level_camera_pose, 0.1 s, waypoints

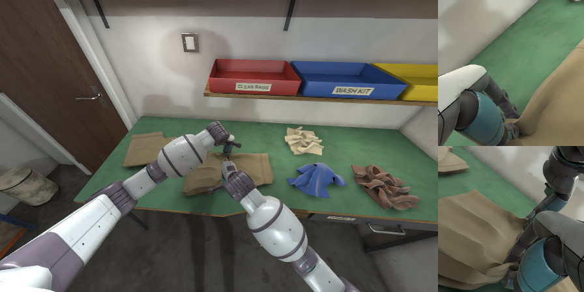R 35 644 397, -2 99 17, -8 -17 98, 4, tips 22 46 152, 29 70 154, 5 70 153. L 45 632 558, -2 100 -5, -33 -6 -94, 0, tips 20 -49 152, 31 -66 155, 4 -64 155. Base. Head 6 46. Camera 1469, 0 72 70, 100 0 0
R509661349498599517492483598004t500500500i500500500m500500500 L511658389498600495467494406000t500500500i500500500m500500500 B500500500 E500500

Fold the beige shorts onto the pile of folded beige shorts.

R509652349499599516492484598000t503529488i499479491m501490496 L511650390498600495467495406000t505468486i497523489m503513493 E500499
